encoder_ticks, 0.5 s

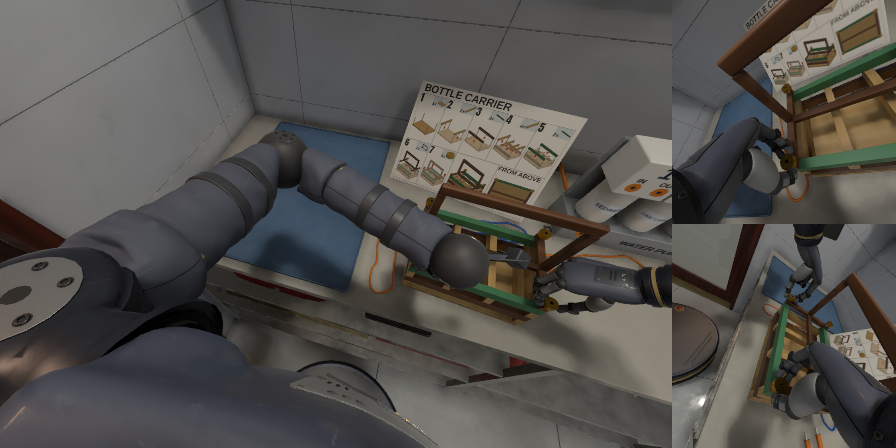R joints 64 74 -78 106 111 -57 -60, 442 -287 137, 0 -1 -100, 18 98 -1, 20, tips 15 27 125, 24 63 125, 6 62 126, -10 40 66, -22 39 60. L joints 73 8 -96 112 41 -111 123, 427 -24 139, 0 0 -100, -92 -40 0, 20, tips 15 -28 125, 25 -62 126, 7 -63 126, -10 -40 66, -21 -39 59. Torso joints 742. Base. Head 25 55. Camera 116 30 643, 52 24 -82, 42 -91 0
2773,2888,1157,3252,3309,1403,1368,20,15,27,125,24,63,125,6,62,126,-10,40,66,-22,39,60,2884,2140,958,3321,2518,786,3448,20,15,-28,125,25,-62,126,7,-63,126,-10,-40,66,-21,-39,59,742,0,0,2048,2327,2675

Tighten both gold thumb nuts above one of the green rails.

2760,2951,1136,3360,3117,1558,1741,4,16,38,123,23,61,124,6,57,124,-10,40,63,-21,39,57,2932,2224,906,3402,2469,976,3248,3,16,-41,122,23,-56,124,6,-59,124,-9,-40,61,-20,-40,55,743,0,0,2048,2329,2673
